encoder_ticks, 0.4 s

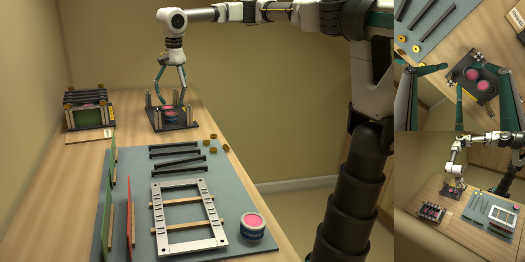R joints 76 81 -78 93 -93 87 -93, 459 -477 124, 0 0 -100, 25 -97 0, 67, tips 0 -40 199, 35 20 199, -35 20 199. Torso joints 423. Base. Camera 683 558 521, -26 -86 -44, -96 28 1
2908,2964,1164,3104,988,3043,995,67,0,-40,199,35,20,199,-35,20,199,423,0,0,2048

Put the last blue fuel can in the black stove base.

2916,2866,1186,3251,973,3095,1313,68,0,-40,199,35,20,199,-35,20,199,423,0,0,2048
